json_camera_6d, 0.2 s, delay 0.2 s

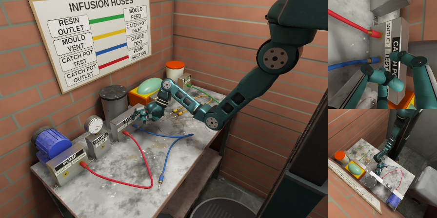R -134 59 978, -79 46 40, -34 -88 34, 37, tips 0 29 107, 22 13 152, -22 13 153. Base. Camera 705, 0 -82 -57
{"arm": {"position": [-0.134, 0.059, 0.978], "rotation": [-0.506, -0.129, -0.853, -0.343, -0.878, 0.335], "gripper": 0.037, "thumb": [0.000, 0.029, 0.107], "index": [0.022, 0.013, 0.152], "middle": [-0.022, 0.013, 0.153]}, "base": [0.000, 0.000, 0.000]}

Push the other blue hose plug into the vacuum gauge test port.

{"arm": {"position": [-0.105, 0.059, 0.938], "rotation": [-0.231, 0.193, -0.954, -0.420, -0.904, -0.081], "gripper": 0.037, "thumb": [0.000, 0.029, 0.107], "index": [0.022, 0.012, 0.152], "middle": [-0.022, 0.013, 0.153]}, "base": [0.000, 0.000, 0.000]}
